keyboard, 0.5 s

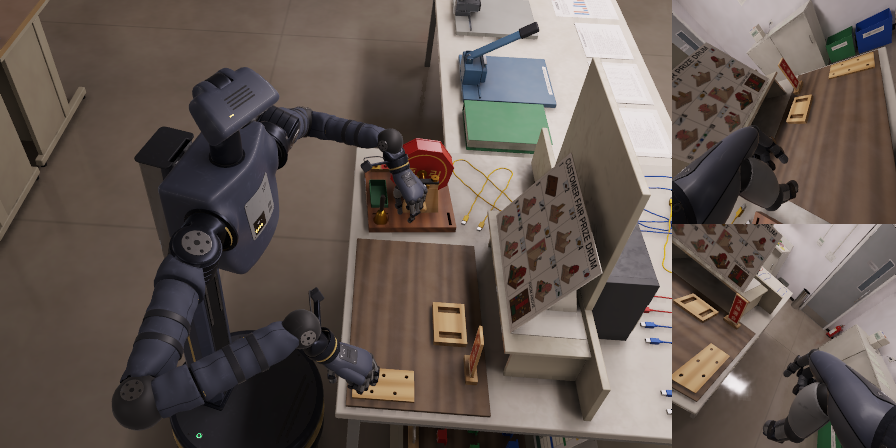R 58 1211 701, 0 100 0, 100 0 -7, 46, tips 15 5 125, 15 88 125, 6 44 74, -10 40 66, -21 39 59. L 226 1347 1319, 1 100 -3, -61 3 79, 15, tips 15 -26 124, 16 -68 125, 6 -43 74, -10 -40 66, -21 -39 60. Base. Camera 1535, 1 73 69, 100 -2 0

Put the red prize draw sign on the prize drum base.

L> d41 r11 s106 i1 q12 j1
